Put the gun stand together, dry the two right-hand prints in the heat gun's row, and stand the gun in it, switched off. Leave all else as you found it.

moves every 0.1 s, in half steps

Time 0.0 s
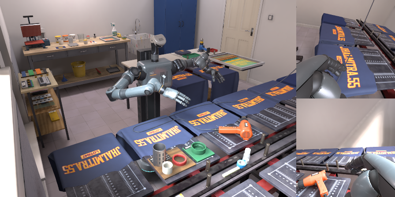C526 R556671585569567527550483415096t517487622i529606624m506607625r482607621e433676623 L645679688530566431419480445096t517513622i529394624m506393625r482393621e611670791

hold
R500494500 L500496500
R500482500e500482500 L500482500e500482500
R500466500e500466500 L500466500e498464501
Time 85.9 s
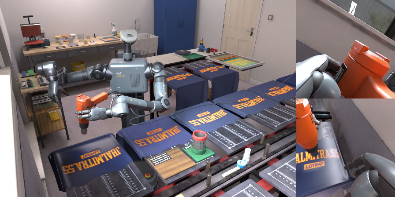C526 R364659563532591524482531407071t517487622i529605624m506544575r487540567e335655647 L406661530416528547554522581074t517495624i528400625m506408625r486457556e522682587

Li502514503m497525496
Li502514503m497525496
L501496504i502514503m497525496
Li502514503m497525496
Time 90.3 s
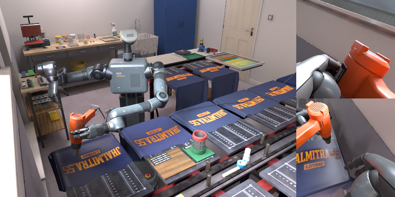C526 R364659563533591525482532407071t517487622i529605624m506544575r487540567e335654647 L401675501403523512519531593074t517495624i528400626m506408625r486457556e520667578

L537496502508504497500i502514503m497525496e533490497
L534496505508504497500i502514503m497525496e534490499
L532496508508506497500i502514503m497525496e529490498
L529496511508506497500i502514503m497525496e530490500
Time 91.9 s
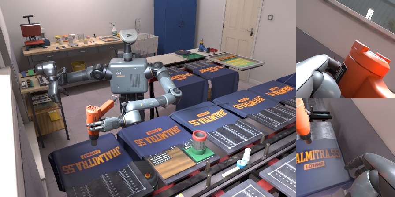C526 R364659563533591524482531407071t517487622i529605624m506544575r487540567e335655647 L424668512409526533538518591074t517495624i528400626m506408625r486457556e541662580

L527486518506506498500i502514503m497525496e523490505
L527486522504506499500i502514503m497525496e526492508
L527486524503506497500i502514503m497525496e526492508
L522486520503506497500i502514503m497525496e522492507
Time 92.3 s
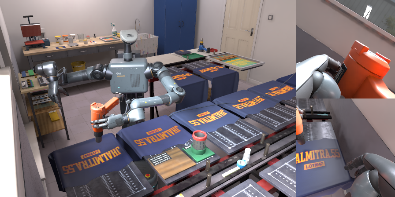C526 R364659563533591525482532407071t517487622i529605624m506544575r487540567e335655647 L430666516411526538542515589074t517495624i528400626m506408625r486457556e547661583

L512492511502504499500i502514503m497525496e512494504
Li502514503m497525496e503498501
L500498500i502514503m497525496
Li502514503m497525496
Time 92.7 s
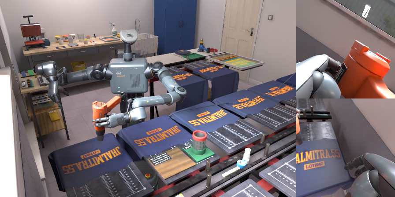C526 R364659563532591524482531407071t517487622i529605624m506544575r487540567e335654647 L431665517412526539544516588074t517495624i528400626m506408625r486457556e548661583

L508498506i502514503m497525496
L524500515501502497500i502514503m497525496
L537502521502506495500i502514503m497525496
L542502524502508495500i502514503m497525496
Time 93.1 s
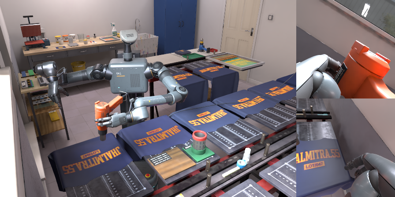C526 R364659563533591525482532407071t517487622i529605624m506544575r487540567e335655647 L434666519412527540545515588074t517495624i528400626m506408625r486457556e552661585

L541502526503506497500i502514503m497525496e533500520
L539504527503506497500i502514503m497525496e531500521
L538506529501508497500i502514503m497525496e529500522
L538508529501508497500i502514503m497525496e529502524
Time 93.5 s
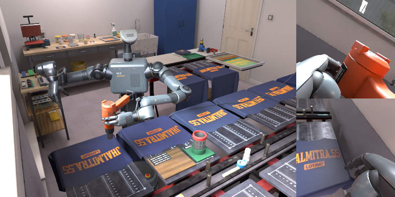C526 R364659563533591524482531407071t517487622i529605624m506544575r487540567e335654647 L444668525415529545550514585074t517495624i528400625m506408625r486457556e558662590

L538510529503508497500i502514503m497525496e527502522
L534508531503508497500i502514503m497525496e524502521
L530510532503506497500i502514503m497525496e524500521
L524510532503506497500i502514503m497525496e522500520
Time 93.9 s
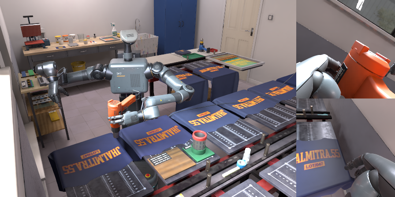C526 R364659563532591525482532407071t517487622i529605624m506544575r487540567e335655647 L451671532418530549554513583074t517495624i528400625m506408625r486457556e564663595

L519508530503506497500i502514503m497525496e517500518
L512506530i502514503m497525496e513500514
L504506528504504499500i502514503m497525496e513498512
L494506525504504499500i502514503m497525496e506498504
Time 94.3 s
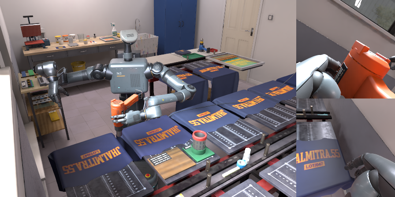C526 R364659563532591524482531407071t517487622i529605624m506544575r487540567e335655647 L454673537420531551556512582074t517495624i528400625m506408625r486457556e567664599

L484502522i502514503m497525496e500498500
L476500517502502499500i502514503m497525496e496500495
L469500515503502501500i502514503m497525496e490500489
L463500511i502514503m497525496e487500486
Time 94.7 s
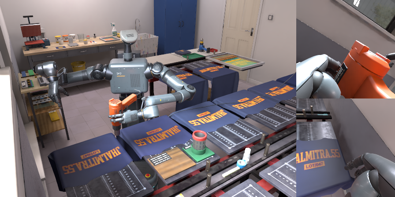C526 R364659563532591525482531407071t517487622i529605624m506544575r487540567e335655647 L449674542421530553558512581074t517495624i528400625m506408625r486457556e566665598

L457498504503500501500i502514503m497525496e481500481
L449498501i502514503m497525496e472500474
L446498496501502502500i503514503m497525496e466500469
L443498494i503514503m497525496e461500467
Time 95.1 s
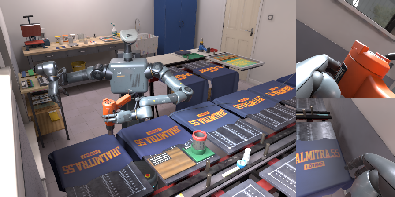C526 R364659563532591524482531407071t517487622i529605624m506544575r487540567e335654647 L439674542420528554558513580074t517495624i528400625m506408625r486457556e560666593

L442498491501502502500i503514503m497525496e457502468
L444496490501502502500i503514503m497525496e456502471
L447496487501502502500i503514503m497525496e454500471
L449498486500502500500i503514503m497525496e453502474
